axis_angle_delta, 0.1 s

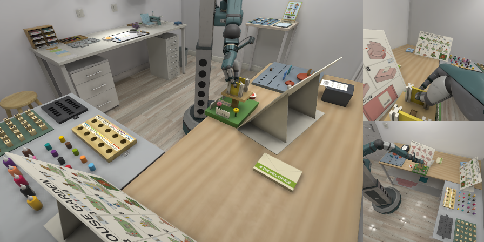R 83 -770 962, 40 -31 -86, -55 -84 5, 0, tips 16 36 125, 16 55 126, 6 43 68. Base. Camera -17 -1560 1357, -14 77 -62, 99 16 -2

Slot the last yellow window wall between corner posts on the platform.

position: 0.0 0.0 0.1; gripper: 0.8; thumb: 0.0 -0.6 0.0; index: -0.1 0.8 -0.1; middle: 0.0 0.0 0.2
base: 0.0 0.0 0.0
